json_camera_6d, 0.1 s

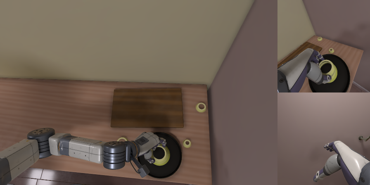R -76 563 168, 67 -68 32, 74 53 -42, 96, tips 15 -12 123, 21 106 124, 4 106 125, -13 107 122, -28 104 102. L 77 234 754, 41 58 70, -61 75 -26, 38, tips 15 -9 125, 15 -81 125, 6 -44 66, -10 -41 59, -21 -40 54. Camera 858, -11 -41 -91
{"right": {"position": [-0.076, 0.563, 0.168], "rotation": [-0.112, -0.509, -0.853, 0.737, 0.534, -0.416], "gripper": 0.096, "thumb": [0.015, -0.012, 0.123], "index": [0.021, 0.106, 0.124], "middle": [0.004, 0.106, 0.125], "ring": [-0.013, 0.107, 0.122], "little": [-0.028, 0.104, 0.102]}, "left": {"position": [0.077, 0.234, 0.754], "rotation": [0.677, 0.327, -0.660, -0.614, 0.746, -0.260], "gripper": 0.038, "thumb": [0.015, -0.009, 0.125], "index": [0.015, -0.081, 0.125], "middle": [0.006, -0.044, 0.066], "ring": [-0.010, -0.041, 0.059], "little": [-0.021, -0.040, 0.054]}}

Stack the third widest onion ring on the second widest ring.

{"right": {"position": [-0.076, 0.563, 0.168], "rotation": [-0.112, -0.509, -0.853, 0.735, 0.535, -0.416], "gripper": 0.096, "thumb": [0.015, -0.012, 0.123], "index": [0.021, 0.106, 0.124], "middle": [0.004, 0.106, 0.125], "ring": [-0.013, 0.107, 0.122], "little": [-0.028, 0.104, 0.102]}, "left": {"position": [0.078, 0.237, 0.760], "rotation": [0.671, 0.321, -0.668, -0.613, 0.748, -0.256], "gripper": 0.023, "thumb": [0.016, -0.015, 0.124], "index": [0.016, -0.076, 0.125], "middle": [0.006, -0.044, 0.067], "ring": [-0.010, -0.041, 0.059], "little": [-0.021, -0.040, 0.054]}}
